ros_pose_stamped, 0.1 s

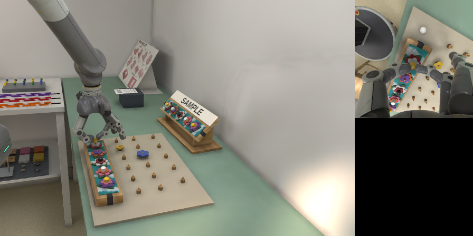R 383 306 73, 3 2 -100, 82 57 4, 8, tips 0 -19 158, 30 95 176, 0 13 160, -30 94 176. Base. Camera 512 -727 585, 14 92 -38, 99 -13 7
pose: {position: {x: 0.3827, y: 0.3063, z: 0.0728}, orientation: {x: 0.462, y: 0.887, z: 0.016, w: 0.008}}
gripper: {position: 0.0083}
thumb: {thumb_x: 0.0000, thumb_y: -0.0186, thumb_z: 0.1577}
index: {index_x: 0.0303, index_y: 0.0949, index_z: 0.1760}
middle: {middle_x: 0.0000, middle_y: 0.0130, middle_z: 0.1603}
ring: {ring_x: -0.0303, ring_y: 0.0942, ring_z: 0.1762}
base: {forward: 0.0000, left: 0.0000, turn_left: 0.000}

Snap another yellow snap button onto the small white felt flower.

pose: {position: {x: 0.3827, y: 0.3064, z: 0.0672}, orientation: {x: 0.462, y: 0.887, z: 0.016, w: 0.009}}
gripper: {position: 0.0000}
thumb: {thumb_x: 0.0000, thumb_y: -0.0137, thumb_z: 0.1549}
index: {index_x: 0.0303, index_y: 0.0956, index_z: 0.1758}
middle: {middle_x: 0.0000, middle_y: 0.0055, middle_z: 0.1561}
ring: {ring_x: -0.0303, ring_y: 0.0943, ring_z: 0.1767}
